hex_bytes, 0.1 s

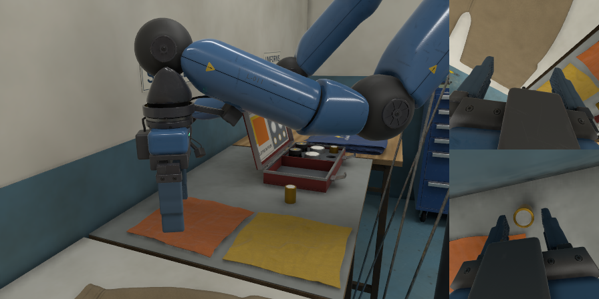R -182 397 1056, -27 95 13, 44 0 90, 55. L -78 224 474, 0 100 0, -6 0 100, 94. Base. Camera 457, -1 28 96, 100 3 0

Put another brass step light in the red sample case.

7EB8038228008008006AE800800800800800800000800800800
